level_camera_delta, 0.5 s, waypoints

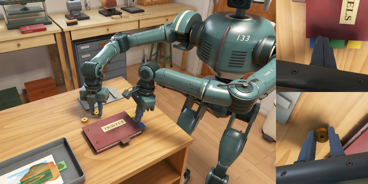R -175 590 734, 0 100 1, 99 0 -16, 23. L 6 555 656, -18 98 -5, -42 -3 91, 0. Base. Camera 617, 1 55 84, 100 -1 0

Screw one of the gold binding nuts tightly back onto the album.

R514465418500475500490 L467513499485535543501 B500500500
